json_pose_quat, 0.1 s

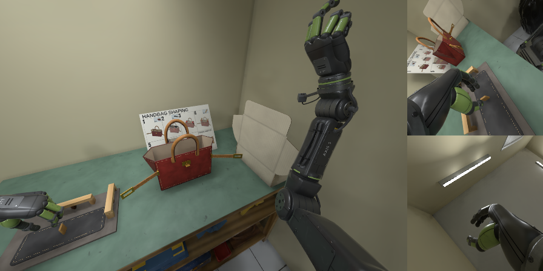R 496 -364 1451, 30 -36 88, 7 93 36, 30, tips 15 24 124, 24 69 125, 6 70 125, -10 40 66, -21 39 59. L 376 451 923, 10 3 -99, -32 95 0, 29, tips 15 -25 125, 24 -69 126, 6 -69 125, -10 -40 66, -21 -39 60. Base. Camera 111 -8 1371, 85 -9 -52, -11 -99 0
{"right": {"position": [0.496, -0.364, 1.451], "rotation": [0.970, 0.186, 0.154, -0.005], "gripper": 0.030, "thumb": [0.015, 0.024, 0.124], "index": [0.024, 0.069, 0.125], "middle": [0.006, 0.070, 0.125], "ring": [-0.010, 0.040, 0.066], "little": [-0.021, 0.039, 0.059]}, "left": {"position": [0.376, 0.451, 0.923], "rotation": [0.052, -0.163, 0.985, 0.007], "gripper": 0.029, "thumb": [0.015, -0.025, 0.125], "index": [0.024, -0.069, 0.126], "middle": [0.006, -0.069, 0.125], "ring": [-0.010, -0.040, 0.066], "little": [-0.021, -0.039, 0.060]}, "base": [0.000, 0.000, 0.000]}

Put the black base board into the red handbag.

{"right": {"position": [0.506, -0.357, 1.432], "rotation": [0.942, 0.241, 0.201, 0.115], "thumb": [0.015, 0.025, 0.124], "index": [0.024, 0.070, 0.125]}, "left": {"position": [0.376, 0.452, 0.923], "rotation": [0.051, -0.164, 0.985, 0.009], "middle": [0.007, -0.069, 0.125], "ring": [-0.010, -0.040, 0.065]}}
